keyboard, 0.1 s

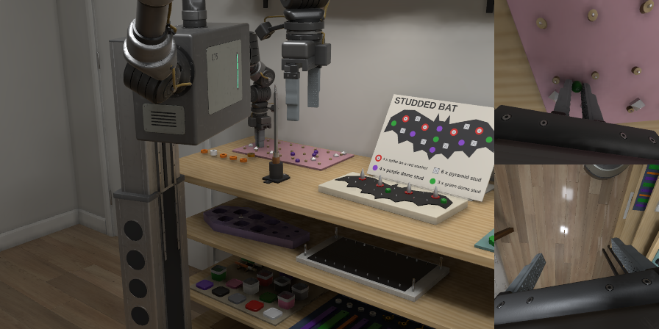R 97 228 1095, 0 100 0, 38 0 92, 110. L 38 656 2428, 0 100 0, 49 0 -87, 17. Base. Camera 679, -1 29 96, 100 2 0

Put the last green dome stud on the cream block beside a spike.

L> r7 x17
